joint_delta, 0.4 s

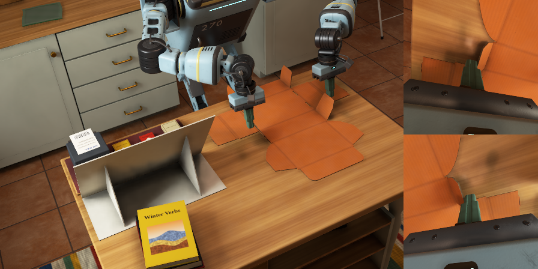R joints 122 31 -92 84 80 -81 58, 627 -172 69, 19 -1 -98, -7 -100 0, 0. L joints 126 29 -99 83 84 -77 59, 627 158 69, 19 0 -98, 5 -100 1, 0. Torso joints 312. Base. Camera 1814 -822 1163, -71 28 -64, 43 90 -9

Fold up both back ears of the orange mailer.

R483403544355603449405500 L476405546350612447395501 B500500500
